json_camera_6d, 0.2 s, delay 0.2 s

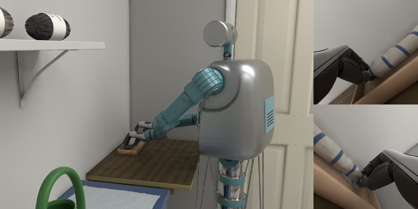R -127 196 2097, -49 72 48, -78 -61 13, 0, tips 16 36 124, 20 51 125, 4 47 125. L -170 243 1844, -57 78 24, 80 59 -3, 0, tips 14 -36 125, 20 -50 125, 5 -47 125. Base. Camera 600, 1 -98 -18
{"right": {"position": [-0.127, 0.196, 2.097], "rotation": [-0.390, 0.315, -0.865, -0.779, -0.614, 0.127], "gripper": 0.000, "thumb": [0.016, 0.036, 0.124], "index": [0.020, 0.051, 0.125], "middle": [0.004, 0.047, 0.125]}, "left": {"position": [-0.170, 0.243, 1.844], "rotation": [0.171, -0.175, 0.970, 0.803, 0.595, -0.034], "gripper": 0.000, "thumb": [0.014, -0.036, 0.125], "index": [0.020, -0.050, 0.125], "middle": [0.005, -0.047, 0.125]}, "base": [0.000, 0.000, 0.000]}

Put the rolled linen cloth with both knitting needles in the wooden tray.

{"right": {"position": [-0.124, 0.201, 2.097], "rotation": [-0.396, 0.311, -0.864, -0.758, -0.642, 0.117], "gripper": 0.000, "thumb": [0.016, 0.043, 0.122], "index": [0.020, 0.046, 0.123], "middle": [0.004, 0.044, 0.124]}, "left": {"position": [-0.167, 0.246, 1.845], "rotation": [0.170, -0.177, 0.969, 0.781, 0.624, -0.023], "gripper": 0.000, "thumb": [0.016, -0.053, 0.119], "index": [0.020, -0.038, 0.121], "middle": [0.005, -0.042, 0.123]}, "base": [0.000, 0.000, 0.000]}
